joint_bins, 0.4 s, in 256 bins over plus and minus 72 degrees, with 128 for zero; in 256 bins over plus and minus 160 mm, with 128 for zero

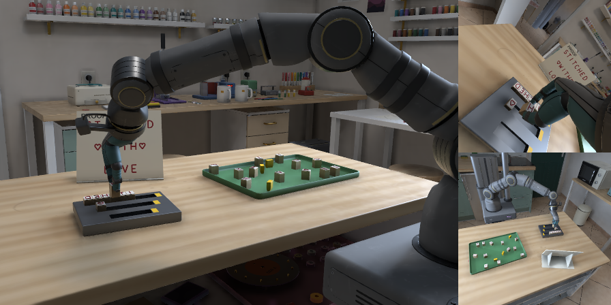R joints -49 47 3 62 -40 57 76, 490 405 67, -1 0 -100, 99 -12 -1, 8, tips 13 24 104, 14 51 105, 6 38 53. Torso joints 446. Base. Camera -278 658 307, 82 -53 -22, -54 -84 1

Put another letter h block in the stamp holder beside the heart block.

128 129 128 126 128 129 128 0 128 128 128 128 128 128 128 128 128 128 128 128 128
